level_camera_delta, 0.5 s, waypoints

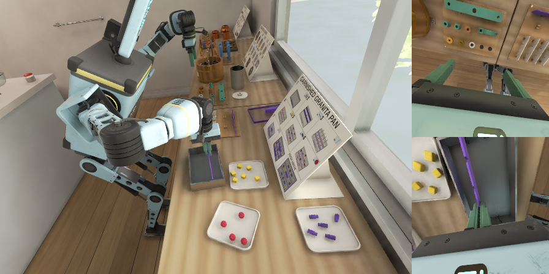R -68 594 673, 0 100 -3, -99 0 -11, 2. L -121 401 1239, 1 100 0, -4 0 -100, 110. Base. Camera 659, -8 60 79, 99 13 0

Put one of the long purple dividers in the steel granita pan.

R500520498504500500501 L500501500500500500500 B500500500
